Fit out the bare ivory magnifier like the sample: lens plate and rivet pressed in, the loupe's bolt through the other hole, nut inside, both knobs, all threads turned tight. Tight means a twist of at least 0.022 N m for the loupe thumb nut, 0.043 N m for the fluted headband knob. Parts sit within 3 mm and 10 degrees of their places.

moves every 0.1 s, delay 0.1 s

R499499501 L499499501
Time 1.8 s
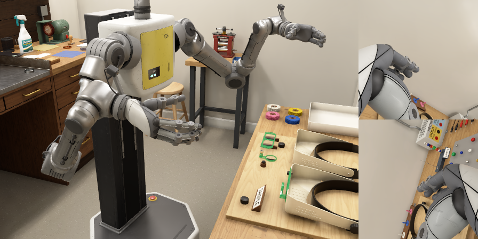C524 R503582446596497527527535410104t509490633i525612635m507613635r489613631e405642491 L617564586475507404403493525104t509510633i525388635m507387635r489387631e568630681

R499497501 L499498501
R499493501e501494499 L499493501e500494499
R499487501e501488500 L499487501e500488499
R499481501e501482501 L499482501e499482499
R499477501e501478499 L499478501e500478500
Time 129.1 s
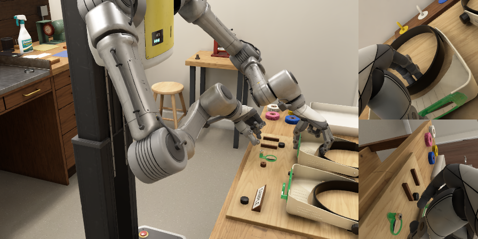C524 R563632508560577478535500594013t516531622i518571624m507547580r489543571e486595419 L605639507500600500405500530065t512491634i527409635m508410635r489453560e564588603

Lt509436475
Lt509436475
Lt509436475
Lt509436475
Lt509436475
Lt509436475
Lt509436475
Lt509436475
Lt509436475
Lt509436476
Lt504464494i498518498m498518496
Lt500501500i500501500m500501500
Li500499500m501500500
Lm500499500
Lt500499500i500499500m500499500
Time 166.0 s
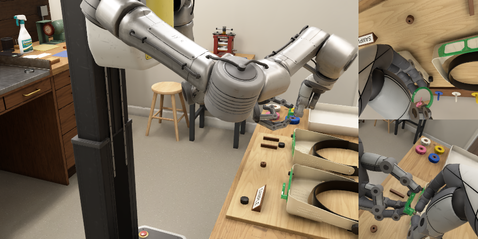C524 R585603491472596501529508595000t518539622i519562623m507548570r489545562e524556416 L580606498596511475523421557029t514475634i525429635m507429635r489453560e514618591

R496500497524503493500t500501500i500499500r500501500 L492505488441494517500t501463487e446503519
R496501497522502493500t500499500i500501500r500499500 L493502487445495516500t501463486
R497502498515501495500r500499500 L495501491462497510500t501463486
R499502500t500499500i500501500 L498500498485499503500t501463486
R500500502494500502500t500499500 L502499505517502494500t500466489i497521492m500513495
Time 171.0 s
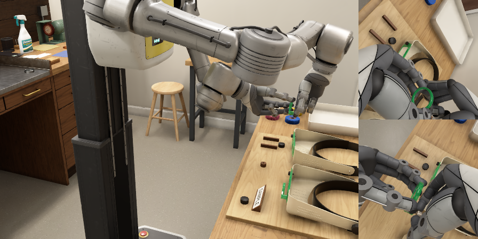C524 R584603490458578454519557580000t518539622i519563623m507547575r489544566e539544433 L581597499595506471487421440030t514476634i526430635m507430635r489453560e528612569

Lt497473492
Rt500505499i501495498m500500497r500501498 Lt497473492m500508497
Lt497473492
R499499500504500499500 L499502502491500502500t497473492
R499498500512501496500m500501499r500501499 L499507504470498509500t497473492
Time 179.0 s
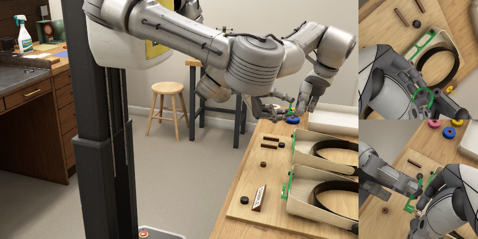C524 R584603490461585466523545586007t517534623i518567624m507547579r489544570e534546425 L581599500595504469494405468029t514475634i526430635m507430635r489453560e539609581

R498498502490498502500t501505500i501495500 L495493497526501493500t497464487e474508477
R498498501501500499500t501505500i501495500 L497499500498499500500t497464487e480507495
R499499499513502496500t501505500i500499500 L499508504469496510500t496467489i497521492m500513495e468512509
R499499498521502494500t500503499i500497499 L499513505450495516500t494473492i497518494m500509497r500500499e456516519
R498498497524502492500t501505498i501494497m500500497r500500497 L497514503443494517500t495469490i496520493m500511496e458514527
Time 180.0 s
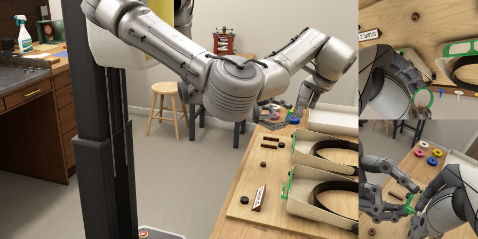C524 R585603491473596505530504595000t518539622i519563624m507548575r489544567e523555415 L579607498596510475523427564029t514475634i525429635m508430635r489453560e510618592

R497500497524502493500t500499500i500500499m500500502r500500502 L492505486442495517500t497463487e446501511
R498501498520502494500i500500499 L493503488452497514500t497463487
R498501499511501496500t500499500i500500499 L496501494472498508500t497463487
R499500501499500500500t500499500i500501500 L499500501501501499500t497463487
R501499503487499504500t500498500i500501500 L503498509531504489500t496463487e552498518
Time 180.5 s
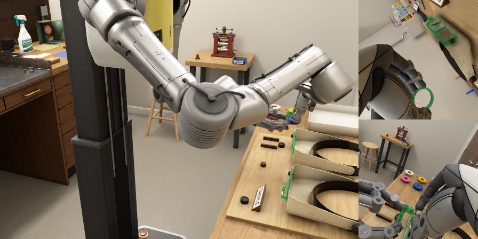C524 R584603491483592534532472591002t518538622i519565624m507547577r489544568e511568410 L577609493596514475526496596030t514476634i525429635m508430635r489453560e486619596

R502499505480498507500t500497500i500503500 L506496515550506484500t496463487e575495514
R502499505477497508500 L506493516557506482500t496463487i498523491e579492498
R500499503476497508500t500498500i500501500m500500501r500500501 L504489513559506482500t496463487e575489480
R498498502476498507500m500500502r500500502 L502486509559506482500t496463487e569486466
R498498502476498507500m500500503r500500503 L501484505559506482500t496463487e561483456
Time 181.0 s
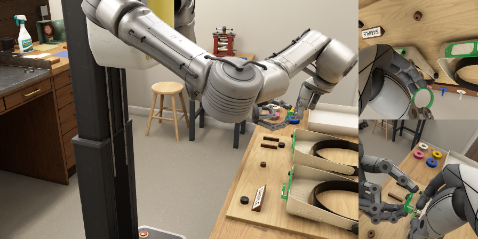C524 R585604491470595499529510595007t517535622i519568624m507547577r489544569e522556414 L580606500596507474520416551029t514475634i527430635m508430635r489453560e517616598

R499498503476497507500 L501483503559505482500t497463487e553481451
R500499503476497507500 L501482500559505482500t497463487e537483450
R500500503477497506500 L501483497557505483500t497463487e494500449
R499499503481498505500t501503500i500497500 L498486495547503486500t497463487e468511458
R498498502489499503500t501505500i500495500 L495492496529501492500t497463487e472509475
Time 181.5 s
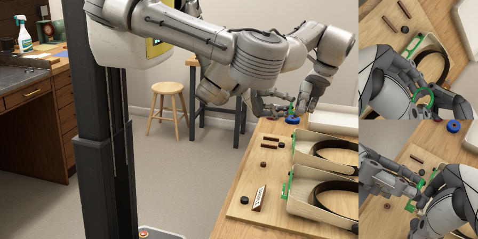C524 R585603490460582460521551583007t517534622i519568624m507547580r489544571e537544428 L581598500595505469489412454029t514475634i528430635m508430635r489453560e536610577

R498498501496499501500t501505500i500495500 L496496498512500496500t497463487e488503489
R499500501499499500500t501505500i500499500 L499499499504500499500t497466488i495521492m499513495
Rt500501500i500498499 L500500500t495474492i496517494m499509497r500500499
Rt500504498i501494497m499500499r500500498 Lt495475493m499508497
Rt500505498i501493497m500500496r500500497 Lt495474493
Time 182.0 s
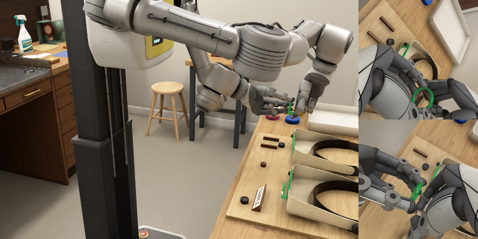C524 R584603490459578454519557580001t518539623i518565624m507547580r489544571e540542433 L580597499595506469485422439030t514476634i527430635m508430635r489453560e529612570

R498498500504501498500r500500497 L498502502489498503500t495474493
R498498499513502496500t500505498m500500497r500500497 L498507504467495510500t495474493
R498498498521502494500t500505498m500500497r500500497 L498512504449493516500t496471492m499509497
R497498497524502493500t500505498m500500497r500500497 L497514502442493518500t497468490i496519493m499511496r500500501
R497498498523503492500 L497514500442494518500t497464488i496521492m499513495e479507541
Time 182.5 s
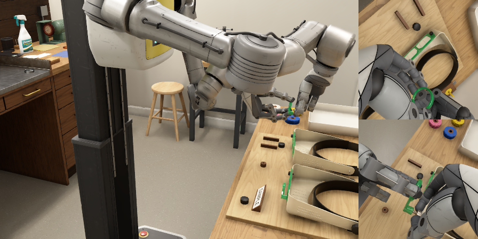C524 R584603490463589472524538589000t518539622i519563624m507548574r489544566e535545425 L580601500596507473502401485030t514476634i527430635m507430635r489453560e519616573

R498499498523503493500m500500497r500501497 L496514498442494518500t498462487i496522491m499514494e504500558
R499500499523503493500 L496514496442495518500t498463487e497499558
R499500499524502493500 L496512493442495518500t498463486e468502544
R498499498524502493500t500503499i500497499 L494509490442495518500t498463486e449503528
R497499497524503493500t500501500i500499500m500500501r500500501 L492505487442495517500t498463487e440503511
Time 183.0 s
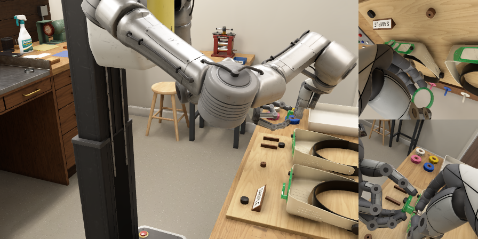C524 R585603491475596513530495595000t518539622i519563624m507548571r489545563e520558413 L579607497596512476527442577029t514476634i527431635m506430635r489453560e507618596

R497500497519503494500t500499500i500500499 L493503488451496514500t498463487e443502495
R499501498511502496500t500499500i500500499 L496502494471498508500t498463487e463500490
R500500500501500500500t500498500i500501499 L499501501498500499500t498463486e501499502
R501500503489498504500 L503500508529504490500t498463487i495522491e548498517
R501499505480498507500t500497500i500502500 L506496514549506484500t497467489i495520492m500511495e575496514
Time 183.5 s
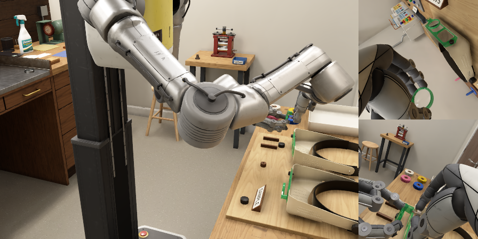C524 R584603491482593532532475591003t518537622i518566624m507548572r489545563e511568410 L577609494596514474528488595029t514476634i527431635m506431635r489453560e487619597

R501499505476498507500 L506493516557506482500t498463487i496522491m500513495e578493497
R500498504476497507500m500500501r500499501 L504489513558506482500t498463487e573490479
R499497502476497507500m500500503r500499503 L502486509559506482500t498463487e568487465
R499498502476497507500m500499505r500499505 L501484505559506482500t498463487e562484456
R499499503476497507500m500499506r500500505 L501483502559505482500t498463487e556480451
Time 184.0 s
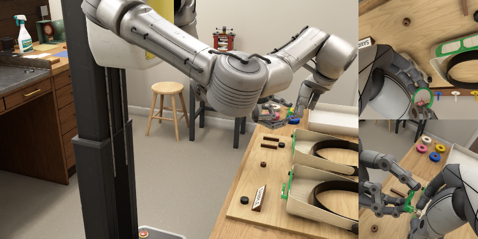C524 R584603491469595491528518594006t517535622i518568624m507547574r489544566e525553416 L580605500596508473517408535029t514476634i527430635m507430635r489453560e522615595

R499499503477498507500t500499500r500500504 L501483500557505483500t498463487e544480452
R499500503478498506500i500499500 L501484497553504484500t498463487e500497452
R499500503481498505500t500502500i500498499m499501502r500500502 L499487496548504486500t498463487e465511457
R498498502487498504500t501505500i501494499r500500501 L495491496533502491500t498463487e466511471
R498498501495499501500i501495500 L495496498513500496500t498463487e481506487
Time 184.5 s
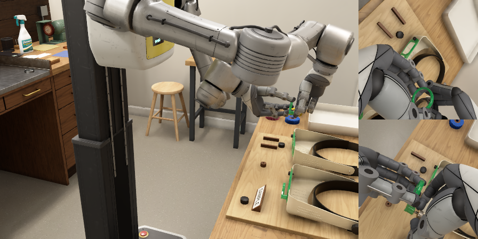C524 R584603490459580457520554581005t517535622i518566624m507547580r489543571e538543430 L581597499595506470489416446029t514476634i527430635m507430635r489453560e531611573

R499499500507501497500t501505500i500495500 L499504501483498505500t498463487e476509502
R500499498518502494500t500501499i500499499 L500511504457495513500t496470491i496519493m500510496r500500499
R498499497523502493500t500504498i500496497m500500498r500500498 L498514504444494517500t496472492i496518494m500509497
R497498498524502493500t500505498i501495497m500500496r500500497 L496514502442493517500t497468490i496520493m500511496e469510535
R497498498524503493500t500505499r500500497 L496513499442494517500t498464488i496522492m499512495e499502553
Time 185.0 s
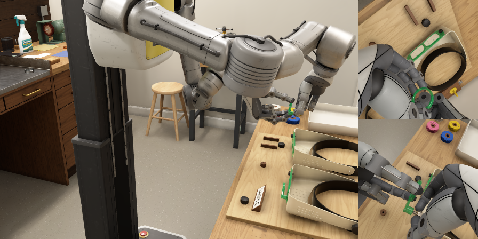C524 R584603490465590476525534591001t518538622i519563623m506547579r489544570e533546423 L580602500596507473507400497030t514476634i526430635m507430635r489453560e515617574

R499499499524503493500t500504499m500500497r500500497 L496514497441494518500t498462487i496523491m499513495e507498562
R500501499523503493500t500504499m500500497r500500497 L496513494441495519500t498463487e481501551
R498501498523503493500t500503499i500497499 L494511491441495519500t498463487m500514494e453504534
R496500497524503492500t500501500i500499500m500500501r500500501 L492506488441495518500t498463487e448502522
R496499497523502493500t500499500i500500499r500500502 L492503487445495516500t498463487e447501506
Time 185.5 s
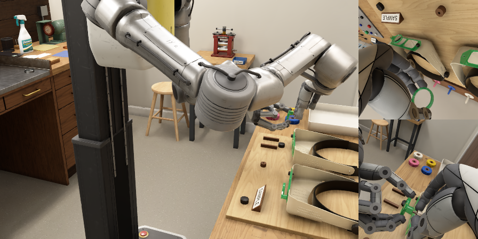C524 R585603491477596517532491594001t518539622i519564624m507547574r489544566e518559412 L579608497596513476528453584029t514476634i527430635m508430635r489453560e504619597

R498500498515501495500i500500499m500500502 L494502492462497511500t498463487m499513495r500500501e459500496
R500501500505501499500t500499500i500500499 L498502498485500504500t498463487
R502500502491499504500t500498500i500501500 L502500505517503494500t499463487
R502500504478497507500t500498500i500501500 L504497511542505486500t498466488i495521491m499512495e566496515
R503498505471497509500 L506494516555506482500t497472492i496518493m499508497r500500499e579491503
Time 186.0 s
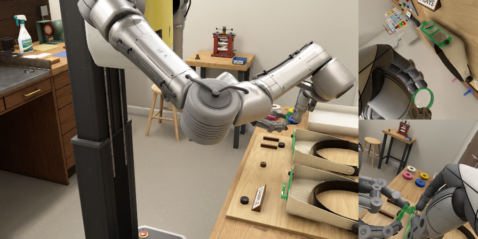C524 R584603491479594526532481593004t517537622i519566623m507547576r489544568e512566410 L577609494596513474529477593029t514476634i527430635m508430635r489453560e493619601

R501498505470497509500t500499500 L504491514558507482500t498468490i496520492m499510496e578488486
R499498503470497509500t500499500 L503487511559506482500t498464488i497522491m499512495e574485470
R498499503470497509500t500499500m500500501r500500501 L502485508559506482500t499463487i497523491m499513494e565483457
R499499503471497509500t500499500m500500502r500500502 L501484504559505482500t499463487
R500499503471496508500m500500502r500500503 L501483501559505482500t499463487r500500501e545481447
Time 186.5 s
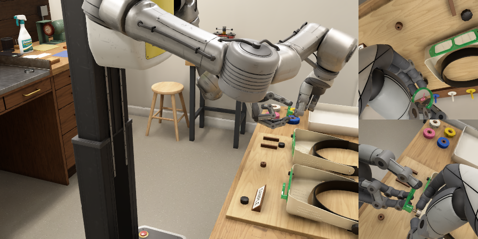C524 R584603490463589474525536590005t517535622i519566623m507547577r489544568e531548421 L580604500596507473514404523029t514476634i526430635m507430635r489453559e530613593

R500500504472496508500i500501500m500500502 L500483498555504483500t499463487e505496447
R499500504474497508500m500500502 L499485496551504485500t499463487e464512451
R498499503481498506500t501503500i500496500m500500502 L496490496539503489500t499463487e458514465
R497499502490498503500t501504500 L495494497522501493500t499463487e476507481
R498500501496499501500t501504500i500495500 L497497498509500497500t499463487e492502492
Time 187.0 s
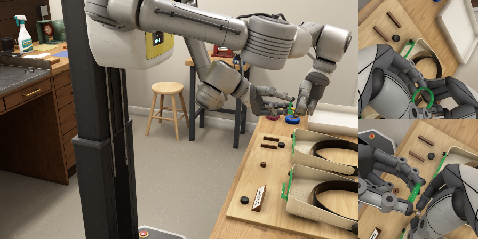C524 R584602490454565439514573567004t517536622i519565624m507547580r489544571e544538441 L580597499595506470487419443029t514476634i527430635m507430635r489453560e529612571

R500500500t501504500i500501500 Lt498467489i496521492m500511496
Rt500502499i500498499 Lt497474493i496517494m500507498r500500499
Rt500504498i501494497m500500497r500500497 Lt497474493
Lt497474493m500508497
Rt500504499i501495498m500500496r500500497 Lt497473493
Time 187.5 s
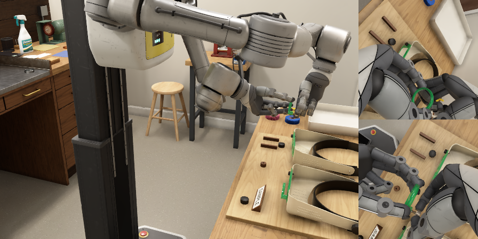C524 R585603490455564438513574566001t518538622i519563623m507547578r489544569e545538444 L580597499595506471486421440030t514476634i525430635m507430635r489453560e527613569

Rt500504499m500500497r500500497 Lt497473492
Rm500500497r500500497 Lt497473492r500500501
Rm500500497r500500497 L499499500t497473492
Lt497473492
Rm500500497r500501498 Lt497473492
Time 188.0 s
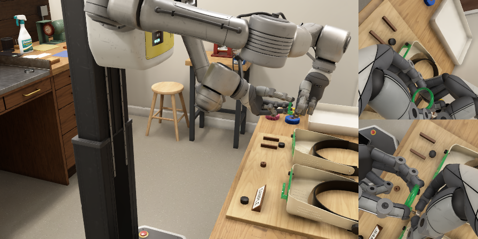C524 R585603490455564438513574566001t518538622i519563623m507547573r489544564e545538444 L580597499595506471486421440030t514477634i525430635m508430635r489453560e527613569

Lt497473492
R498499500502500499500 L498500501497500501500t497473492
R498499499511501496500t500505499m500501498r500501499 L499503503484498504500t497473492
R498498498521502493500 L499507504471497508500t497473492
R498498497525503492500 L498508504464496511500t497473492m499508497
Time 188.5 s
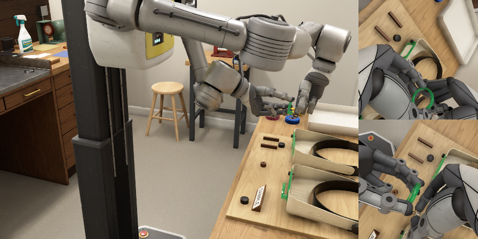C524 R585603490457571445516566573001t518538622i519563623m507548570r489545562e544539440 L580598499596506471491413452030t514476634i525430635m508430635r489453560e525614570

R497498497526503492500 L497509503462496512500t497469491i498519493m499510496
R498498497526503492500 L497509502462496512500t498466489i498521492m499512495
R498499497526503492500 L498509501462496511500t499462486i497523491m499513494e485505526
R498500498526503492500 L498509499462496511500t499462486e508500539
R499500498527503492500 L497509498462496512500t499463487e521496548
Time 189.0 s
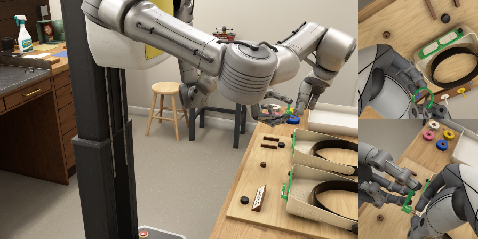C524 R584603490467593485527524593001t518539622i519563623m507548569r489545562e531549420 L579603500596508475512402517029t514476634i527430635m507430635r489453560e511618579

R499500498527503492500 L497508497461497512500t499463487e507497543
R498501498526503492500 L496508495462497512500t499463487e482502532
R497501497526503492500 L495507494462497511500t499463487
R497500497527503492500 L494505493462496511500t499463487
R497501498527503492500 L495504492462496511500t499463487e464502513
